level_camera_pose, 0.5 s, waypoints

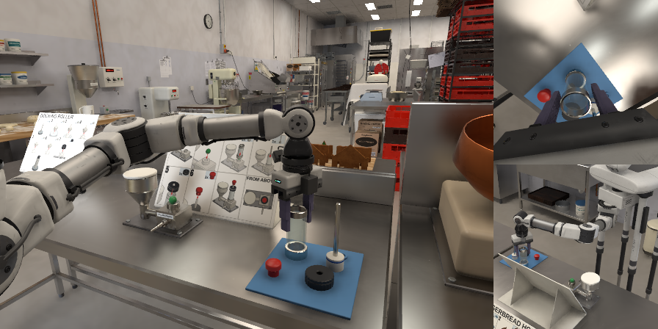R 104 312 641, 0 100 0, 80 0 60, 57. Camera 405, -1 27 96, 100 3 0
R526578410500600500580500560057

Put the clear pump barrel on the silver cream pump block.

R526578410500600500580500560045
